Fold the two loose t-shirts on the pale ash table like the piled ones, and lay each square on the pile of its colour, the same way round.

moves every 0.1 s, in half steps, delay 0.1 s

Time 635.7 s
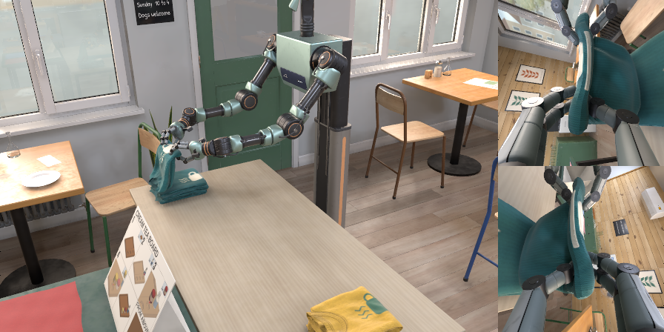C525 R398701740463524410473405486003t500492642i512512646m488511645e491679829 L412701713406524525528595514004t500508642i512487646m488487646e540679730

R523520513 L524520512
R523522513 L524522512
R524522512 L524522512
R524524512 L524522512
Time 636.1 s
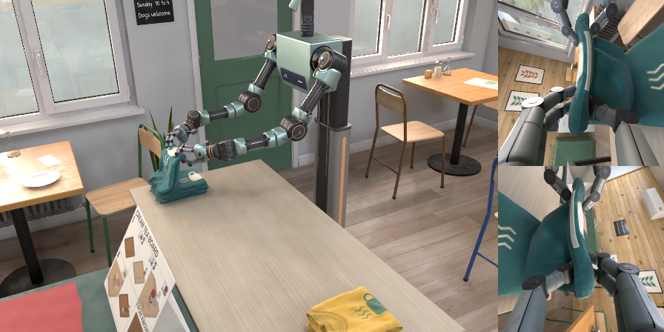C525 R403706743463524410473405486003t500492642i512512646m488511645e496682831 L416706715406524525528595514004t500508642i512487646m488487646e545682733

R524522512 L524524512
R523522513 L524524512
R522524511 L522522511
R522522511 L522522511
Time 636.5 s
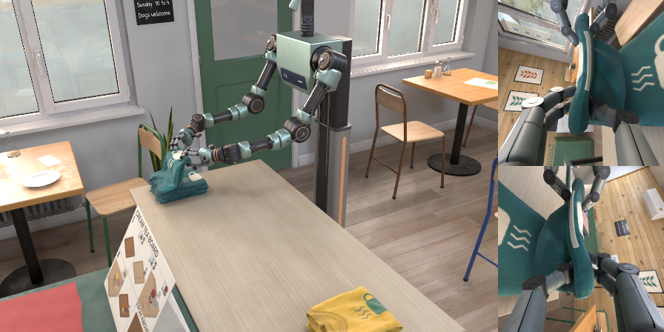C525 R407711745463524410473405486003t500492642i512512646m488511645e500685833 L421711717406524525528595514004t500508642i512487646m488487646e549685735

R523522510 L522522511
R522522511502498499500 L522522511
R521522509501498497500 L522522511502500499500
R519522510501500497500 L521522509501500497500
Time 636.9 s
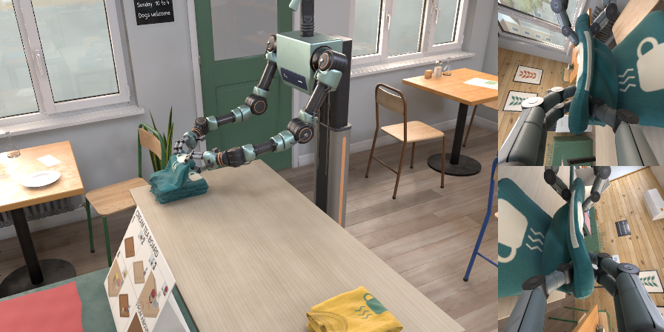C525 R411717747464525410472405485003t500492642i512512646m488511645e503687835 L425717719406524525528595514004t500508642i512487646m488487646e552687736

R519522510 L518522509
R518522509502500499500 L518520509501500497500
R518522509 L518522509
R517520507501500497500 L516522509
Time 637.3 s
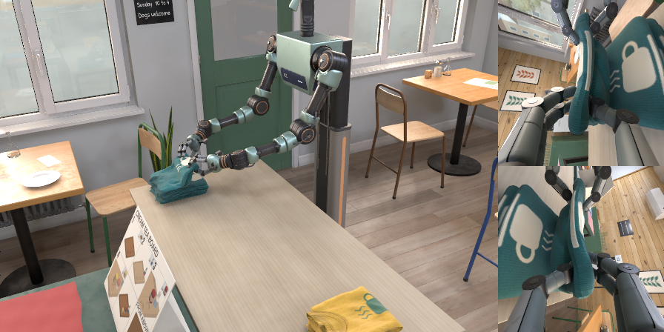C525 R415722749464526410471406485003t500492642i512512646m488511645e505688836 L428722721407526525530594515004t500508642i512487646m488487646e555688738

R515520508 L515522508502500499500
R514518506501500497500 L514518506
R513520507 L514518504501500497500
R512518505501500497500 L512518505
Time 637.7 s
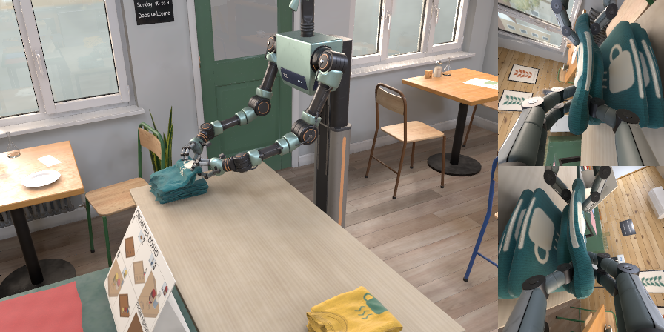C525 R418726750464527411469406484003t500492642i512512646m488511645e507689837 L431726722407526525530594516004t500508642i512487646m488487646e556689738

R510518506 L512518505501500497500
R510516506501500497500 L510516506
R510516506 L509514504501500497500
R509512504502500499500 L509512504
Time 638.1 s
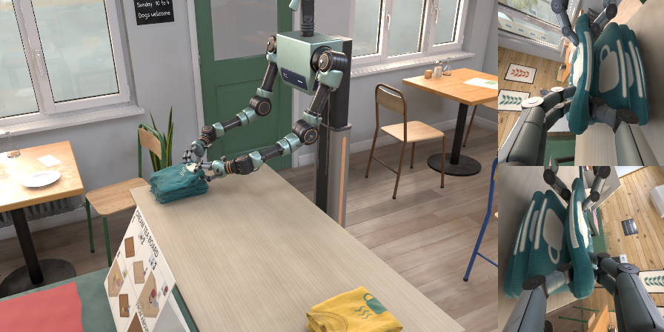C525 R419730751465528411467407484003t500492642i512512646m488511645e508689838 L433730723407528525532593516004t500508642i512487646m488487646e557689739

R509512504502500499500 L509512504501500497500
hold
L503502501t500486493i500515494m500515494
R500498500 Lt500485492i500516493
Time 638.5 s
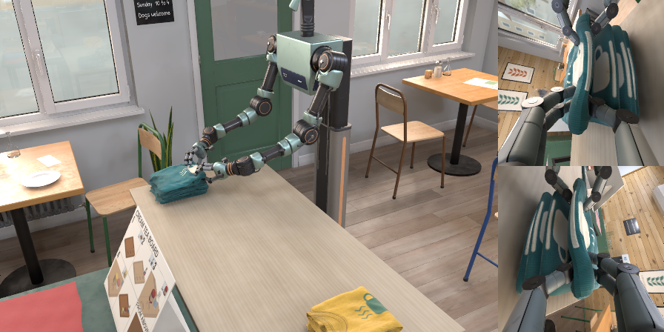C525 R421732751465529411467407483003t500492642i512512646m488511645e508689838 L434732724408529525534593517004t500508642i512487646m488487646e557689739

Lt500484491i500517493m500517493
hold
hold
Lt500483491
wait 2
